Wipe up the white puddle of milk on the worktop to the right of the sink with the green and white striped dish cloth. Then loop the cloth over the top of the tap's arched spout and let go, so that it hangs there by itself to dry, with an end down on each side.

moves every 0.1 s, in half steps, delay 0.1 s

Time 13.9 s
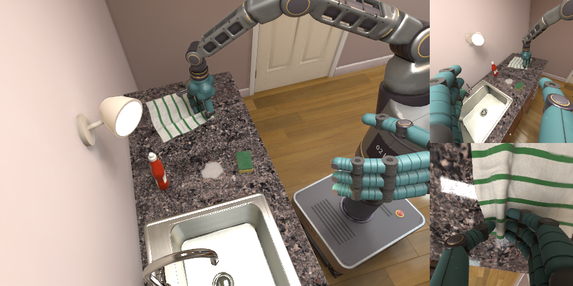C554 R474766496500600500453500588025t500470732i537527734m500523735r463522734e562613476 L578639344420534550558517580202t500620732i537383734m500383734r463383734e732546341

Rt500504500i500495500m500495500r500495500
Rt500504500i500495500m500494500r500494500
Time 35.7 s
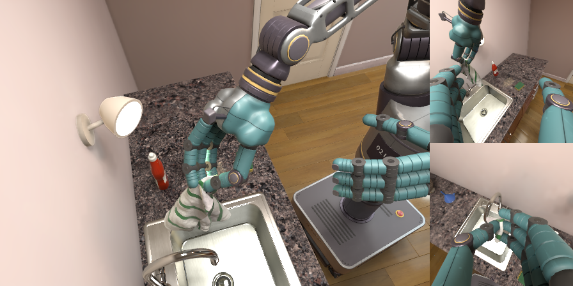C554 R487645331451576457435500576000t500482732i537505733m500510736r463501733e624558426 L579639344420534550557517580202t500620732i537383734m500383734r463383734e732546341

R477382475491502509500
R477382475491500509500
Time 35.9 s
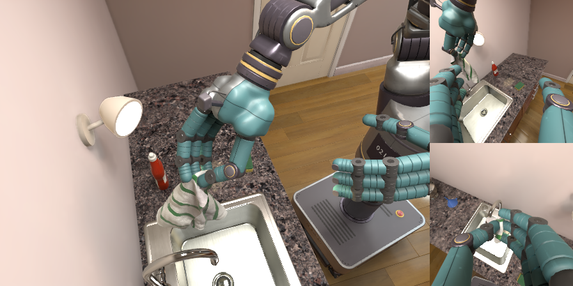C554 R485633329449574456435500576000t500482732i537505733m500510736r463501733e624558426 L578639344420534550557517580202t500620732i537383734m500383734r463383734e732546341

R478382476492500512500
R477382475492500512500
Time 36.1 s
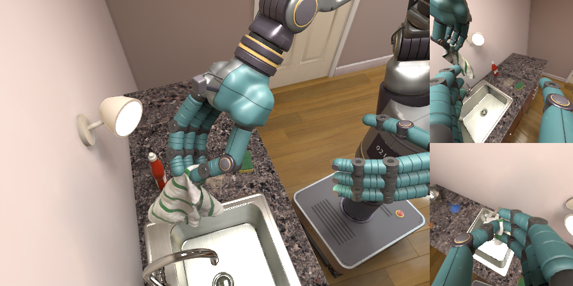C554 R483625326447572455435500576000t500482732i537505733m500510736r463501733e624559425 L578639344420534550557517580202t500620732i537383734m500383734r463383734e732546341

R478386467490500511500
R478398449487498513500
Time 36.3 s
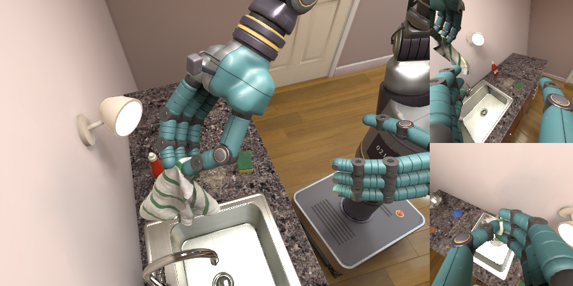C554 R480610323445569453435500576000t500482732i537505733m500510736r463501733e623560424 L579639344420534550557517580202t500620732i537383734m500383734r463383734e732546341

R480416428485494517500
R485444405481492520500
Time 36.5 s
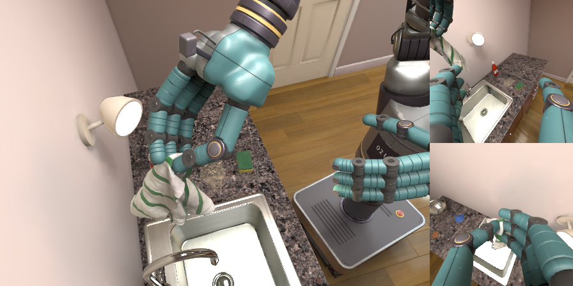C554 R478600317443565450434500575000t500482732i537505733m500510736r463501733e621562422 L579639344420534550557517580202t500620732i537383734m500383734r463383734e732546341

R488468394480492522500
R493498387480492522500
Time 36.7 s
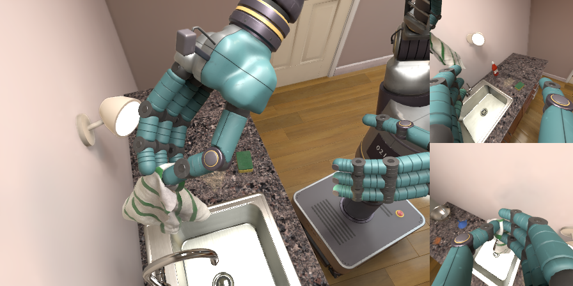C554 R476595307441559445432500574000t500482732i537505733m500510736r463501733e618565418 L579639344420534550557517580202t500620732i537383734m500383734r463383734e732546341

R495516393481490520500
R496550418488492512500
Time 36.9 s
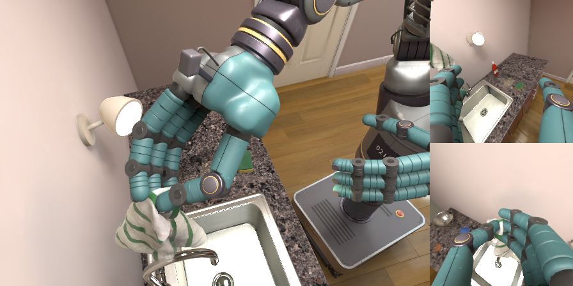C554 R475594298439554442431500572000t500482732i537505733m500510736r463501733e617568414 L578639344420534550557517580202t500620732i537383734m500383734r463383734e732546341

R495578446496494504500
R498604477504496497500
